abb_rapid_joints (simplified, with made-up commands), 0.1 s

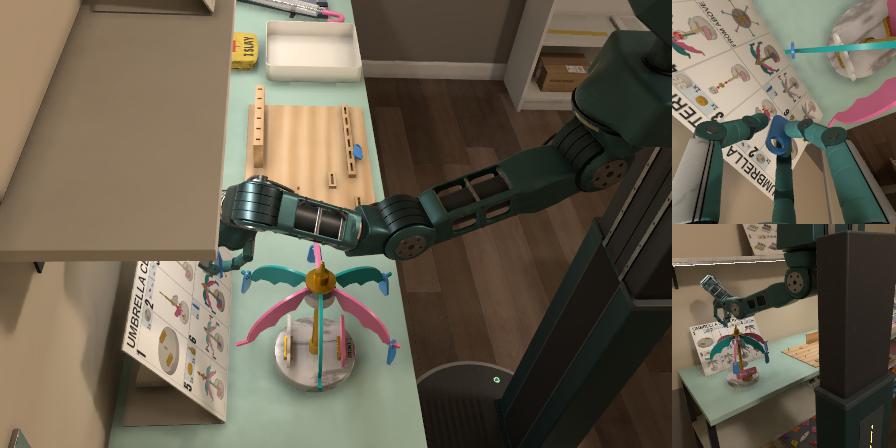R joints -13 66 55 -44 -97 -114, 706 55 286, 18 -4 -98, -41 91 -11, 17, tips 0 -29 152, 9 5 151, -9 5 151. Torso joints 693. Base. Camera 612 806 1183, -10 -68 -72, -100 6 7
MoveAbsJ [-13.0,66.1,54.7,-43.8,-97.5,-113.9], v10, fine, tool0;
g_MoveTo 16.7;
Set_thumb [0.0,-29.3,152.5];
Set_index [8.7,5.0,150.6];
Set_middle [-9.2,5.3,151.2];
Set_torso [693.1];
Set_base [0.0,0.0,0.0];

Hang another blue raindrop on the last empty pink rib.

MoveAbsJ [-18.6,66.0,50.1,-43.7,-96.0,-108.1], v400, fine, tool0;
g_MoveTo 1.7;
Set_thumb [0.0,-28.7,152.5];
Set_index [4.2,2.3,147.8];
Set_middle [-4.8,2.7,149.0];
Set_base [0.2,0.0,0.0];
